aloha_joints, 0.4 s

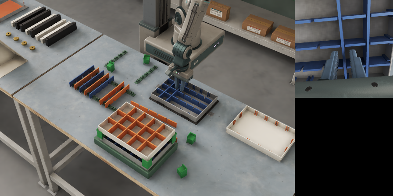R joints 25 25 -39 136 34 28 -3, 231 -296 45, 0 0 -100, -100 -1 0, 20. Torso joints 529. Base. Camera 1010 -1481 1345, -46 55 -70, 77 63 0
[0.437, 0.434, -0.688, 2.377, 0.599, 0.494, -0.061, 0.18, 0.529, 0.000, 0.000, 0.000]

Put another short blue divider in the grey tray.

[0.449, 0.366, -0.814, 2.348, 0.487, 0.590, -0.085, 0.18, 0.530, 0.000, 0.000, 0.000]
